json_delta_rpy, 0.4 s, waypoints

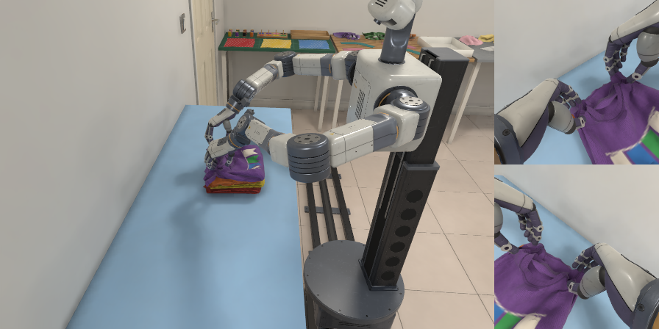R 601 -106 129, -1 26 -97, 98 18 4, 29, tips 15 25 124, 21 68 125, 4 69 125, -13 69 121, -28 71 110. L 590 27 129, 0 -25 -97, -98 18 -5, 28, tips 15 -26 124, 21 -68 125, 4 -68 125, -13 -69 121, -27 -71 109. Base. Camera 527 1089 816, -2 -84 -55, -100 2 1

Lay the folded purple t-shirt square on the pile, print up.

{"right": {"position": {"x": -0.5, "y": 0.0, "z": -8.0}, "grip": 0.32, "thumb": {"thumb_x": 0.0, "thumb_y": -1.0, "thumb_z": 0.0}, "index": {"index_x": 0.0, "index_y": 1.0, "index_z": 0.0}, "middle": {"middle_x": 0.0, "middle_y": 1.0, "middle_z": 0.0}, "ring": {"ring_x": 0.0, "ring_y": 1.0, "ring_z": 0.0}, "little": {"little_x": 0.1, "little_y": 0.6, "little_z": 0.0}}, "left": {"position": {"x": -0.1, "y": 0.1, "z": -8.1}, "grip": 0.33, "thumb": {"thumb_x": 0.0, "thumb_y": 2.0, "thumb_z": 0.0}, "index": {"index_x": 0.0, "index_y": -2.0, "index_z": 0.0}, "middle": {"middle_x": 0.0, "middle_y": -2.0, "middle_z": 0.0}, "ring": {"ring_x": 0.0, "ring_y": -1.0, "ring_z": 0.0}, "little": {"little_x": 0.1, "little_y": -0.7, "little_z": 0.0}}, "base": {"forward": 0.0, "left": -0.1, "turn_left": 0.0}}
